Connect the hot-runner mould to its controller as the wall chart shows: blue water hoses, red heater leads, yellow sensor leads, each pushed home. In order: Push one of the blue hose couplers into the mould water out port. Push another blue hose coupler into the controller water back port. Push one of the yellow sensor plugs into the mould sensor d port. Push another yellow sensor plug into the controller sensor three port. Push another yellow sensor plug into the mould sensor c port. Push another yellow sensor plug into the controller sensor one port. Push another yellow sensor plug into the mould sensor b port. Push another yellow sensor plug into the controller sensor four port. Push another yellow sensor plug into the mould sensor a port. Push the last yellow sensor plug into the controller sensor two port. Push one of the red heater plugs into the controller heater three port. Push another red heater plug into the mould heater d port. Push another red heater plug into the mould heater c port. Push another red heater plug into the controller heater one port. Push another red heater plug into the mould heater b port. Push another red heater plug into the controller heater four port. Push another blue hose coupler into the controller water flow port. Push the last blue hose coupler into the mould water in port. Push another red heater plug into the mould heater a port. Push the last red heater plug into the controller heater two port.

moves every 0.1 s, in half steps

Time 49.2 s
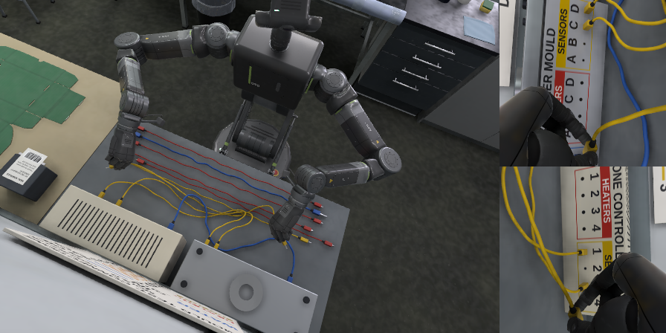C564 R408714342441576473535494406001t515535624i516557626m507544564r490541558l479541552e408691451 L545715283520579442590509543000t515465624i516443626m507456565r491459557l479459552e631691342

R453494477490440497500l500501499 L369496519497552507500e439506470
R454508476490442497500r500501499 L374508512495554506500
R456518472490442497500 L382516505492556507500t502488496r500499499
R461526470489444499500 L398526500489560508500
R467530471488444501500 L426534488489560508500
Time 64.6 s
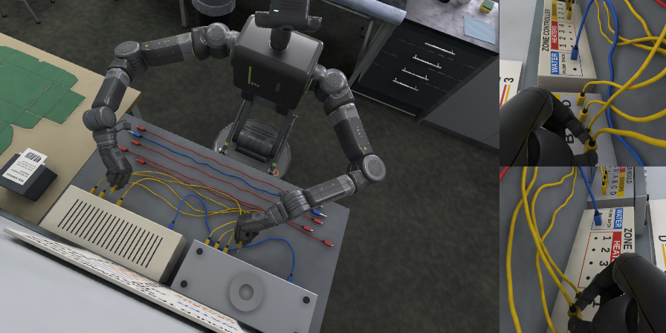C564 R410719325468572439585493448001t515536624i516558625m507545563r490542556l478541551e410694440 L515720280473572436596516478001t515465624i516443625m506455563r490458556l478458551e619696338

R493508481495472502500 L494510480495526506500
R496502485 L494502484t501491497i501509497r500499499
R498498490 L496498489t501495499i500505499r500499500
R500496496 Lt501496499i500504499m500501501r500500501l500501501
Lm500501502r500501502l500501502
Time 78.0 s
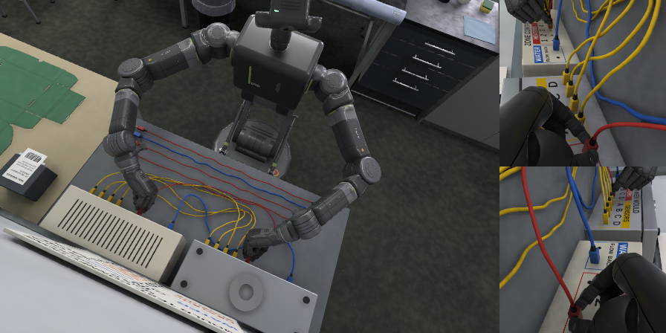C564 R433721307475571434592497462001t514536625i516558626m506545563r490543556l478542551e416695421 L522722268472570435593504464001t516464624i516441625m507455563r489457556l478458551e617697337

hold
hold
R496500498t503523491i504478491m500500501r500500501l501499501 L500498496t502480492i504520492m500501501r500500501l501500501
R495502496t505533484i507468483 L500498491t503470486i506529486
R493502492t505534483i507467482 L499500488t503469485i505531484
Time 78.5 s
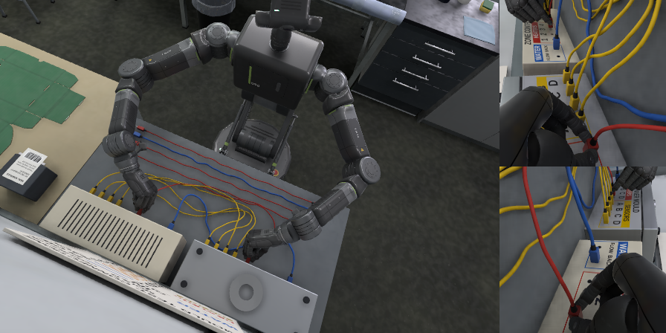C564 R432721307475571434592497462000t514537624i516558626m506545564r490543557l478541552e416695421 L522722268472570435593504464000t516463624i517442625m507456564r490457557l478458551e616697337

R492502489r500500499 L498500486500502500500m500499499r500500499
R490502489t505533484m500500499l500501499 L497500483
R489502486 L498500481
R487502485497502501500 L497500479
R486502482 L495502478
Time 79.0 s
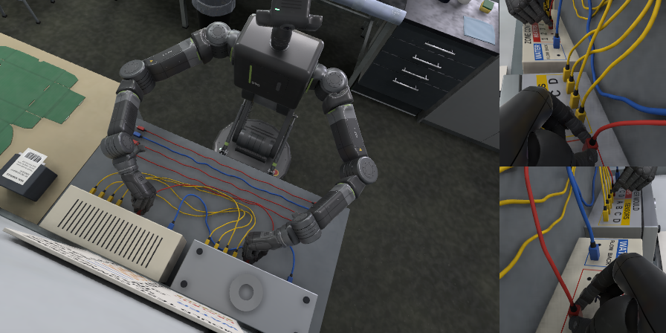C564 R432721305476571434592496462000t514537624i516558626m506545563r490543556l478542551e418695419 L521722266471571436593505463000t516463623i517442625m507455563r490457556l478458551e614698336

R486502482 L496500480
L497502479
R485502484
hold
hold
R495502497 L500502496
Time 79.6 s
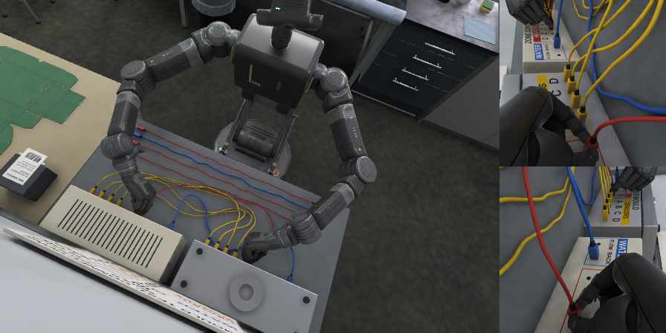C564 R432721305476571434592496462000t516537624i516558626m506545563r490543556l478542551e418695418 L521722266471571436593504463000t518463623i517442625m507455563r490457556l478458551e612698336

R501502507 L503502508e522494504
R502502510e489492517 L505502509
R501500507 L504500506
hold
Rt506533483
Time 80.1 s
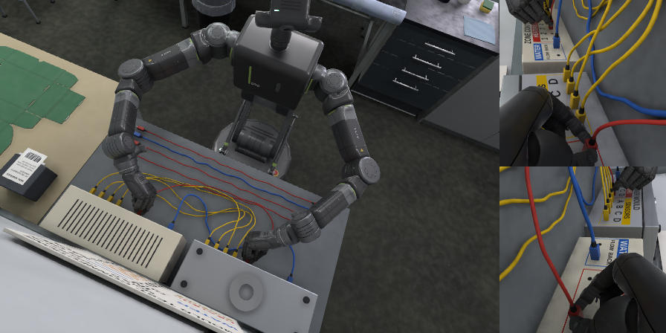C564 R432721306475570434592496461000t514537624i516558626m506545563r490543556l478542551e417694421 L521722267471570435593504463000t516463623i516441625m507455563r490457556l478458551e615696336

hold
R500496504t503518493i503482493 L501496503t502484494i502517494
R500492504t500499500i500499500 L503492504t501500500i500501500
R502484505499506502500i500501500 L502484505500494500500t500501500i500499500
R503472508498516504500t500499500i500501500 L503474508497482501500t500501500
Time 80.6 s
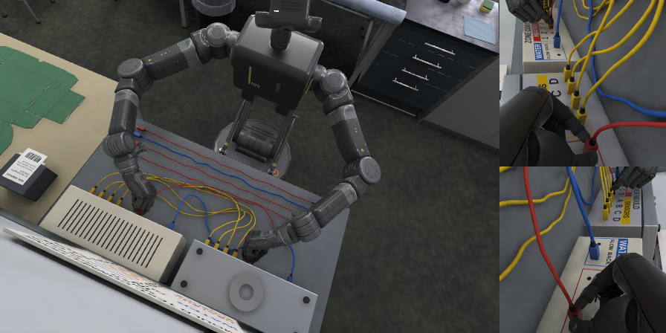C564 R432721306474571434592497461002t513535624i516561626m506545563r490543556l478542551e416694421 L521722267472570435593504464003t515465624i516439626m507455563r490457556l478458551e616696337

R506460520496532505500t500498500i500501499 L509462518496470500500t500501499i500499499
R508454535493546505500t500497500i500501499 L518452531496458500500t500502500i500499500
R504456555493554505500t501495500i500503500m500499504r500500503l500498503 L534452541496448500500t500504500m500500503r500501504l500500502
R493458574493558505500r500499504l500499503 L550456549496442500500t500504501m500502507l501502505
R473468593495562506500m500499508r500498507l501498506 L570468552496438500500m500503506r500503504l500501503
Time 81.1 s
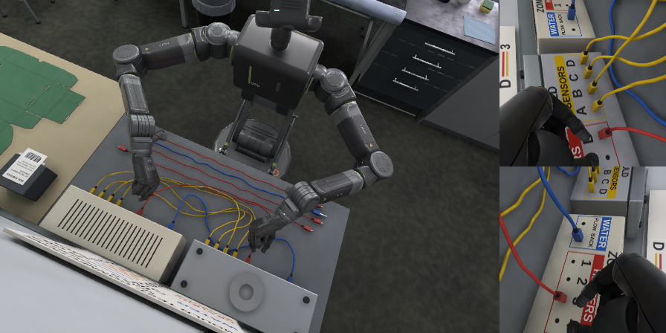C564 R431712315450566444573498432007t514531624i516563626m507544566r490542559l478541553e412688430 L528713273496568427600503497007t515468624i516437626m507455566r490458559l478459554e624691339

R456482605496562505500t501499500l500499503 L587480555497438501500m499501506r500501505l501502503
R443496613498562504500m500501504r500501503l500500503 L602494556498438499500i500499499m499499504r500501505l500502503
R437506616501558503500m500500502r500500502l500500502 L612502554501438498500i500499500m499499504r500499503l500501504
R435516615504556502500m500500502r500500502 L614512549501438498500m500500502r500500502l500500502
R434524613503558499500 L612522545503438499500m500500502l501500501
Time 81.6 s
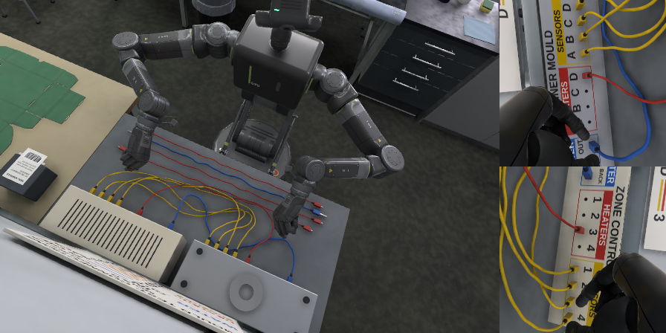C564 R417711344427564476530499405008t515530624i516564626m507543573r490541565l478540558e408688446 L555712287534567434587504548008t515469624i516436626m506457573r490460566l478461559e635691345

R439532604504560497500m500500502r500499501l501500501 L601530540503438499500
R442538592504564495500r500499501 L588536534505438498500
R454538573503562493500 L567540526505438498500
R467540555503562490500l500499501e503510479 L547540518506440501500e468518483
R483536536503556490500 L527538513505446503500e458518477
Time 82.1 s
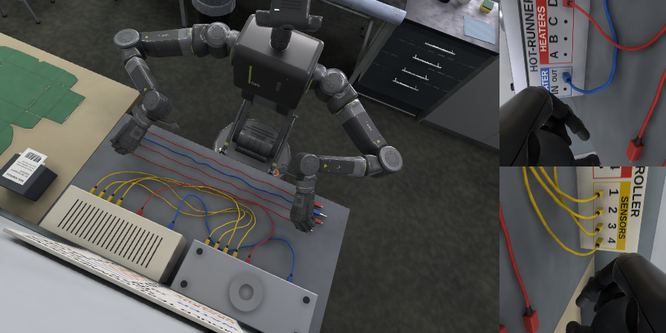C564 R406720363428568512482499402008t515530624i516564626m507543574r490540566l479539559e408690451 L573720295559569459555502583008t515469624i516436626m506456574r490460566l479461559e636694346

R492532521503550490500 L514532509505452503500
R497530510502536492500 L504530506504464502500
R499530506500520496500 L500532504
R500524504 L500526504
hold
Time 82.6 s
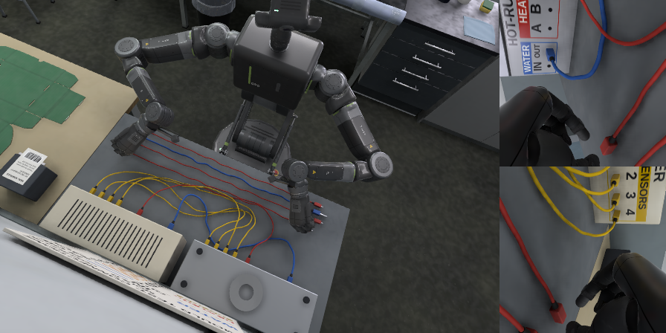C564 R405726365435571527462501407008t515530624i516564626m507543574r490540566l479539560e409693445 L574727296565571473537501593008t515469624i516436626m506456574r490460566l479461559e630698343

L501502503
hold
hold
R502508501500506500500 L502512501501506498500
R502518501502510501500 L504522502501512498500
R504528502 L503532504501512498500
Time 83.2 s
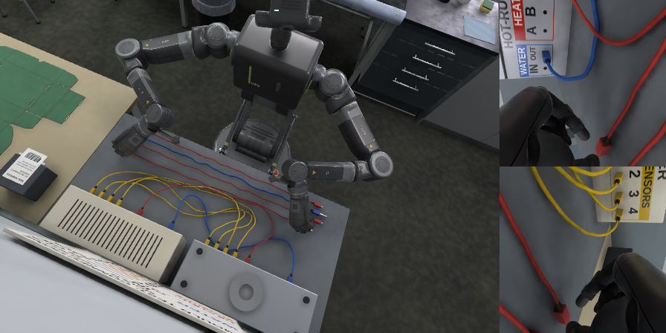C564 R405729365436571529459501409008t515530624i516564626m507543574r490540566l479539560e409694444 L574730296565570471541501591008t515469624i516436626m506456574r490460566l479461559e631699344

R504526502 L501528503
R504518502 L501520503
L501506503
hold
Ri499500500
hold
Rt500505500i500494500 L500500500t500495500i500506500
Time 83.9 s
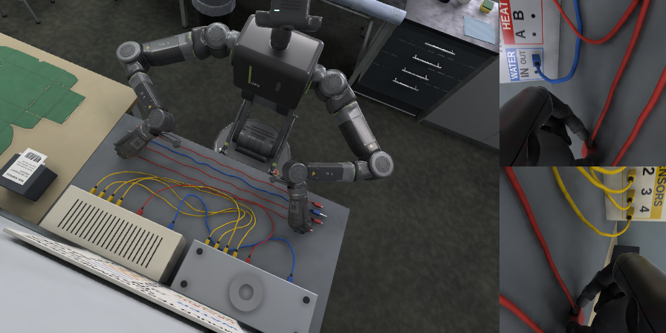C564 R406732365436570531458501409008t515530624i515564626m507543574r490540566l479539560e410696443 L575734296564570469543501590008t515469624i515436626m506456574r490460566l479461559e632700345

R501500503i501494500
Rt500505500i501493499 L503502499t500495500i501507499
R501502503t500504500i501492499 L502504501t500496500i501508499
Rt500502499i501494498 Lt500499500i501505499
R501500503t501506498i502491497m500500498r500500498l500501498 L502502501t500495498i501509497m500500499r500500499
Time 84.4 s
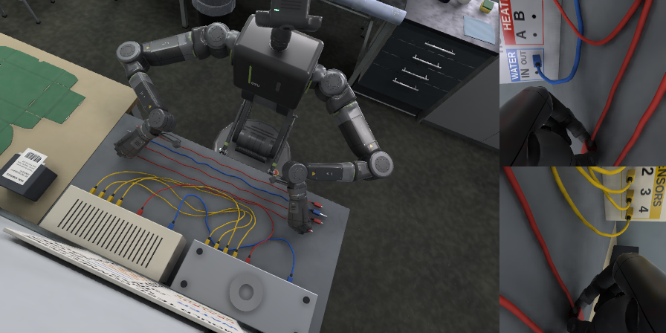C564 R406732365435570530458501409002t515534625i515559626m507543574r490540566l479539560e410696443 L574733296564570468543501590002t515465625i515440627m506456574r490460566l479461559e632700345

R503490504499494497500t501511496i502487495m500500497r500500497l501500497 L501494503501506503500t501490496i502512495m500500497r500500497l500500498
R506476501497482496500m500500497r500500497l501501497 L498480504502516505500t501488496i502514495l501500497
R514458494496466494500t501509497i502489497m500500497r500500497l501501497 L492462503501530507500i502512496m500500497r500500497
R524442483495452491500t500506498i501493498m500500497r500500497 L484444501500542509500t501492498i501508498m500500497r500500497l501499497
R541434462497442488500t501505499i501495499m500500497r500500497l500500498 L471438495500550509500t501495499i501505499m500500497r500500497
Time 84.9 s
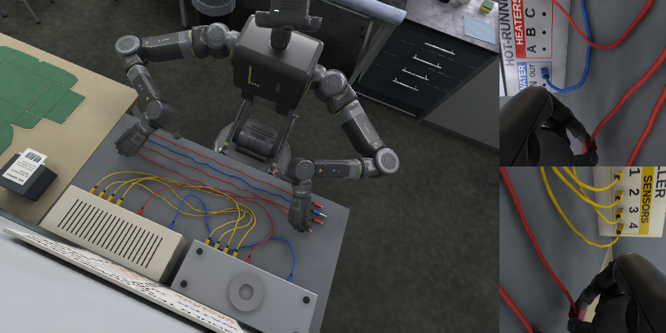C564 R407728364434572520472501404001t515535624i516558626m507544570r490540562l479540556e408693449 L573730296558572461554502584001t515465624i516442626m506456571r490460562l479461556e637697347

R558432439496438489500t501506498i501493498m500500497r500501498l500500498e496470500 L459438489501554512500t501494498i501506498m500500497r500500497
R575440418498438490500t501508498i501492497m500500497r500501498 L445444480501556512500t501492497i501508497m500500497r500499498l500499498
R587450407497440492500t501509498i501491497m500500497r500501498l500501498 L433448472499558511500t501490497i501509497m500500497r500499498e506474501
R593462400498442495500t501510497i501490497m500500497r500501498 L424458463498560508500t501489497i501510497m500500497r500499498l500499498
R593472399497444496500t502512496i502490496m500501498 L418468458498560508500i502511497m500500497r500499498
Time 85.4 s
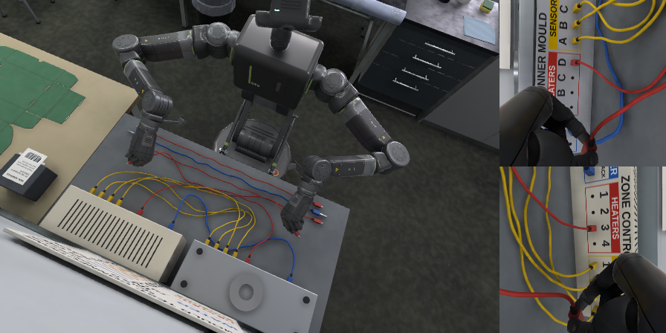C564 R425714344439578484524500403001t515534624i516558626m507544565r490541558l479541552e409689441 L558716289527576440587507549001t515465624i516442626m506456566r490459558l479459553e641691349

R590484397498446499500i502489496m500501498r499501498l500501499 L418484454498560508500t501488496i502512496l500499499
R589496394496444500500 L419498452497558510500m500499498r499499498
R582510400495442502500r500501499 L428512452496558509500l500499499
R574520402494438504500e525510439 L439522453494558508500
R555530413494436504500e523508451 L451528454492558507500
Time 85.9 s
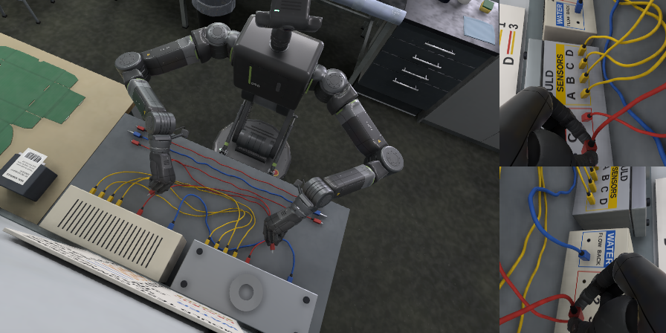C564 R446714319452577457565498424001t515535624i516558626m507545563r490542556l478542551e415691424 L538716278493575434599513504002t515465624i516442626m506455563r490458556l478458551e634692344

R533534427491436505500 L465532457491554509500
R511534445488442506500 L478530463491548509500
R498530463487448505500 L488526470492544507500
R491520473489462504500 L489516477495534506500
R490510480 L489506481t502489496i502511496r500499500
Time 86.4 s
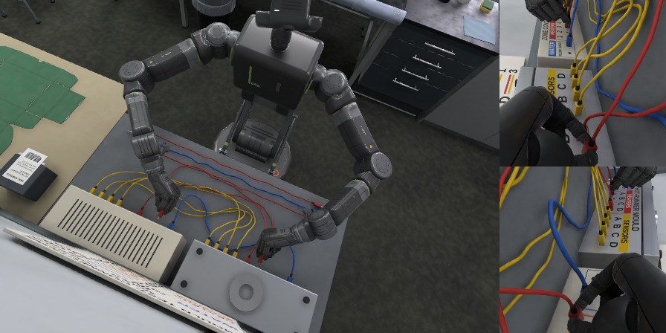C564 R450721305473571435591497459001t515535624i516558626m507545563r490542556l478542551e418694418 L532723269464570438593518467002t515465624i516442626m506455563r490458556l478458551e627698342

R494502486t501509497i501490497r499501499 L491500487t502492498i501508498
Rt501506498i501494498r499501500 Lt501495499i500505499m500501501r500500501l500501501
Rt501505499i501495499m500500501r500500501l500499501 L500496500498500499500m500501502r500500502l500501502
R499498502m500500502r500499502 Lm500501503r500501502
R499498502m500499503r500499502l501499502 Li501506498l501501502
